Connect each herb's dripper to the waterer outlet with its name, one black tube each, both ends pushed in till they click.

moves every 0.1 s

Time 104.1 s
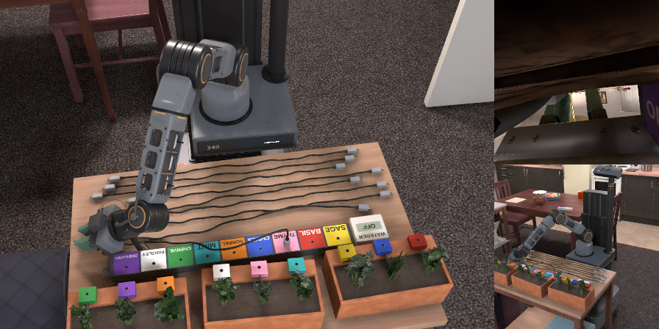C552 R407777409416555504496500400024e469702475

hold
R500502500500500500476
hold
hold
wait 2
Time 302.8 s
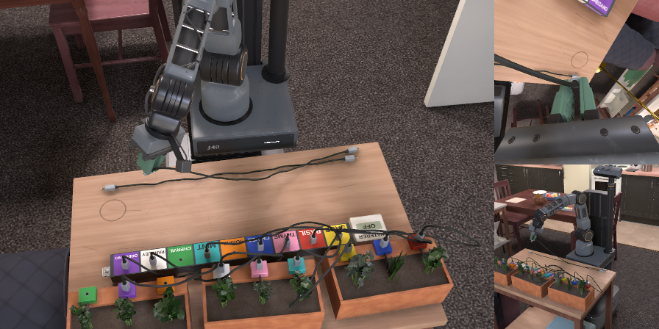C552 R449736429466593484432464436012e484675519

R516494479490511488500
R517495479490511488500
R517497479490512488500
R517499478490512488500
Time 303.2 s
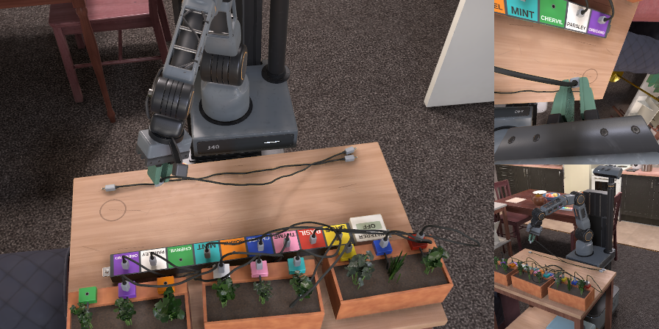C552 R456734420478594475417469454012e484676515

R516503479490512488500
R514508479490511488500
R511513480490511488500
R509517481490512488500
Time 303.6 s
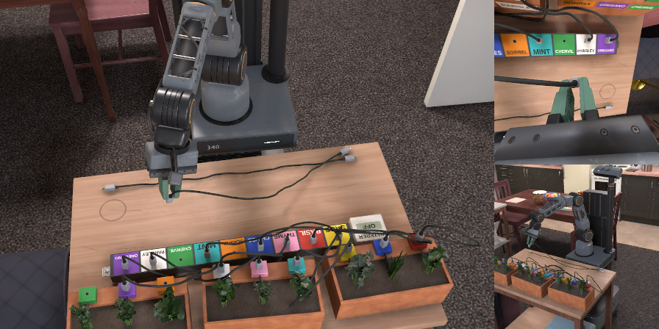C552 R462737411489593465406479473012e483677511

R508520483490512488500
R506522484489512489500
R504526484490511489500
R503528485490511489500
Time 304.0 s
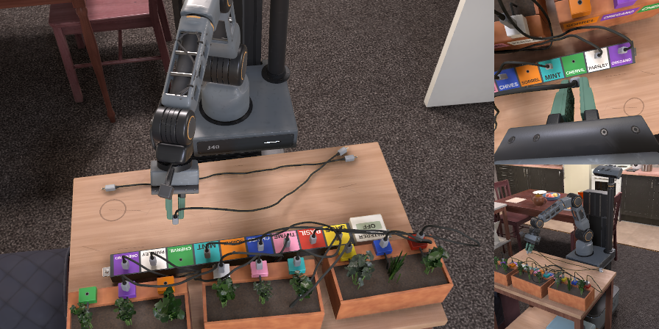C552 R465746404497588453401492492012e482678508

R502529486493508491500
R502528488496505495500
R501523490498502498500
R501517493
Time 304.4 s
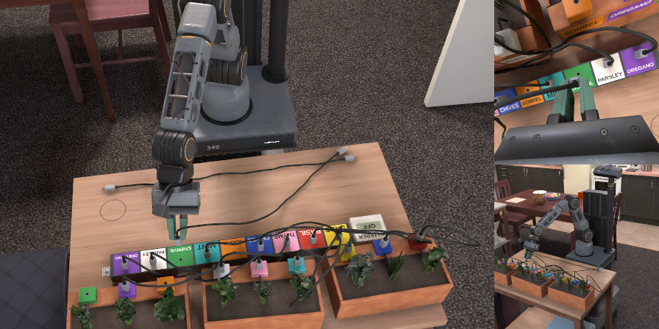C552 R466757399500585447400500501012e481680502

R500508497
hold
hold
hold
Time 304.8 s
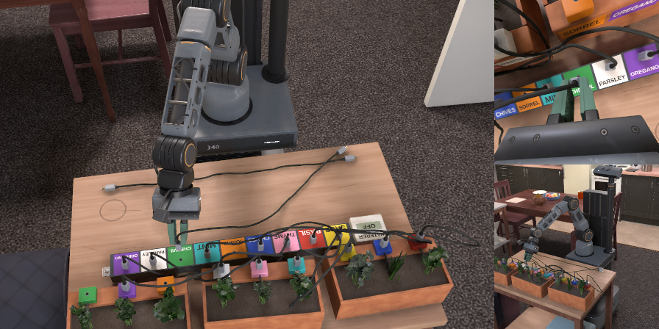C552 R466760398500584446400500501012e480681500

hold
hold
hold
R500501500
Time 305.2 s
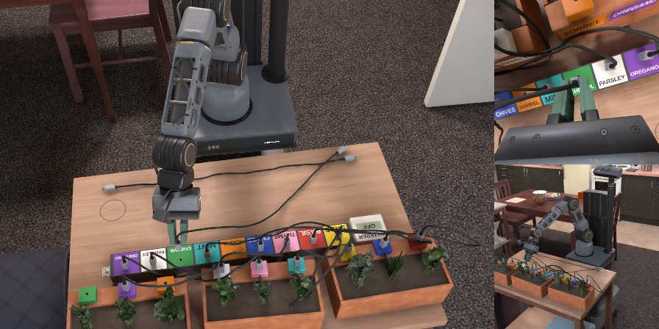C552 R466760398500584446400500501012e480681500

R500506499
R500511498
R501513497
R501513498500499499500
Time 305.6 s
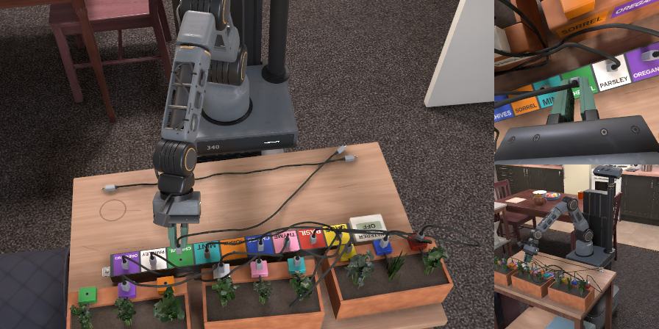C552 R466763397500584446400500501012e480682498

R500511499
R499508499
R500506500
R500506500
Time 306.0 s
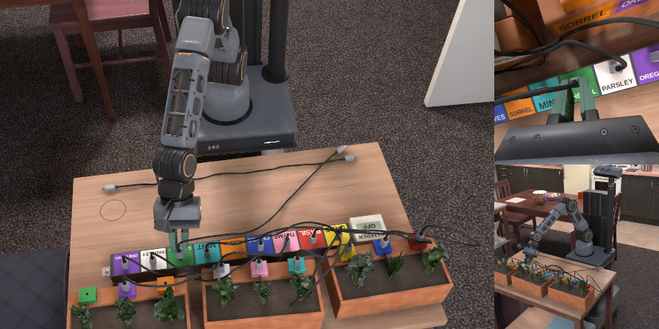C552 R466767397501584446400501500012e480683496

R500505500
R500505500
R500506500501500500500
R500507500502500500500
